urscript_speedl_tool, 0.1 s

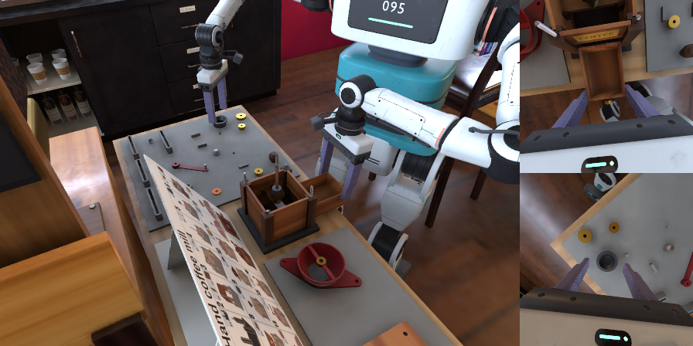R -161 617 1012, -1 100 0, -32 0 -95, 82. L 175 618 651, -8 100 -3, -45 -1 89, 86. Base. Camera 1455, -2 66 75, 100 3 0

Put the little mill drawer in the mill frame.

speedl(in_tool([0.000, 0.000, 0.000, 0.00, 0.00, 0.00]), a=5) # right
rq_move(92) # right
speedl(in_tool([0.031, 0.000, 0.005, 0.00, 0.00, 0.00]), a=5) # left
rq_move(103) # left
set_base([0.000, 0.000, 0.00])
